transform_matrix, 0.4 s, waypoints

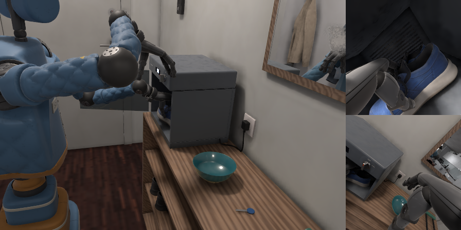R 498 -103 1181, 10 0 -99, 99 0 10, 96, tips 17 -13 122, 29 106 123, 6 107 125, -18 107 121. L 662 183 903, 34 3 -94, -93 -9 -34, 61, tips 17 -6 124, 27 -84 124, 6 -84 124, -16 -88 121. Camera 260 -1031 1429, 29 87 -39, 95 -30 5
right matrix: -0.001 0.994 0.105 0.498 1.000 0.001 -0.001 -0.103 -0.001 0.105 -0.994 1.181; gripper: 0.096; thumb: 0.017 -0.013 0.122; index: 0.029 0.106 0.123; middle: 0.006 0.107 0.125; ring: -0.018 0.107 0.121
left matrix: 0.100 -0.935 0.341 0.662 -0.995 -0.095 0.031 0.183 0.003 -0.342 -0.940 0.903; gripper: 0.061; thumb: 0.017 -0.006 0.124; index: 0.027 -0.084 0.124; middle: 0.006 -0.084 0.124; ring: -0.016 -0.088 0.121

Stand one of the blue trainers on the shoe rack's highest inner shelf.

left matrix: 0.053 -0.935 0.350 0.578 -0.999 -0.049 0.018 0.165 0.000 -0.351 -0.937 0.913; gripper: 0.045; thumb: 0.019 -0.024 0.123; index: 0.027 -0.076 0.124; middle: 0.006 -0.079 0.123; ring: -0.016 -0.085 0.121
